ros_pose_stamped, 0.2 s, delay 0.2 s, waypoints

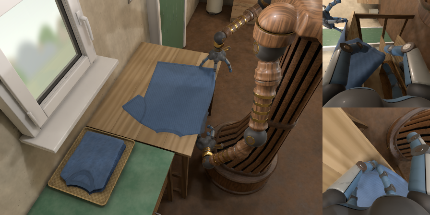R 331 -309 824, 0 0 -100, -5 100 0, 0, tips 0 -8 179, 116 0 177, 0 11 179, -116 0 177. L 309 155 643, 29 -94 -20, -72 -7 -70, 70, tips 0 45 179, 44 0 179, 0 -45 179, -45 0 179. Base. Camera 214 1172 2135, 24 -59 -77, -95 -31 -6
right_pose: {position: {x: 0.3307, y: -0.3093, z: 0.8237}, orientation: {x: 0.027, y: -1.000, z: 0.000, w: 0.001}}
right_gripper: {position: 0.0000}
right_thumb: {thumb_x: 0.0000, thumb_y: -0.0076, thumb_z: 0.1795}
right_index: {index_x: 0.1155, index_y: 0.0000, index_z: 0.1770}
right_middle: {middle_x: 0.0004, middle_y: 0.0112, middle_z: 0.1792}
right_ring: {ring_x: -0.1160, ring_y: 0.0000, ring_z: 0.1772}
left_pose: {position: {x: 0.3095, y: 0.1552, z: 0.6433}, orientation: {x: 0.398, y: -0.663, z: 0.615, w: 0.152}}
left_gripper: {position: 0.0697}
left_thumb: {thumb_x: 0.0000, thumb_y: 0.0446, thumb_z: 0.1788}
left_index: {index_x: 0.0445, index_y: 0.0000, index_z: 0.1785}
left_middle: {middle_x: -0.0004, middle_y: -0.0447, middle_z: 0.1790}
left_ring: {ring_x: -0.0448, ring_y: 0.0000, ring_z: 0.1789}
base: {forward: 0.0000, left: 0.0000, turn_left: 0.000}

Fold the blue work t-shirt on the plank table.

right_pose: {position: {x: 0.3305, y: -0.3088, z: 0.8241}, orientation: {x: 0.027, y: -1.000, z: 0.000, w: -0.002}}
right_thumb: {thumb_x: 0.0000, thumb_y: 0.0257, thumb_z: 0.1546}
right_index: {index_x: 0.1157, index_y: 0.0000, index_z: 0.1769}
right_middle: {middle_x: 0.0002, middle_y: -0.0331, middle_z: 0.1420}
right_ring: {ring_x: -0.1157, ring_y: 0.0000, ring_z: 0.1773}
left_pose: {position: {x: 0.3084, y: 0.1432, z: 0.6437}, orientation: {x: 0.398, y: -0.664, z: 0.615, w: 0.153}}
left_gripper: {position: 0.0701}
left_thumb: {thumb_x: 0.0000, thumb_y: 0.0443, thumb_z: 0.1787}
left_index: {index_x: 0.0458, index_y: 0.0000, index_z: 0.1787}
left_middle: {middle_x: -0.0004, middle_y: -0.0451, middle_z: 0.1791}
left_ring: {ring_x: -0.0452, ring_y: 0.0000, ring_z: 0.1790}
base: {forward: -0.0003, left: 0.0000, turn_left: 0.000}
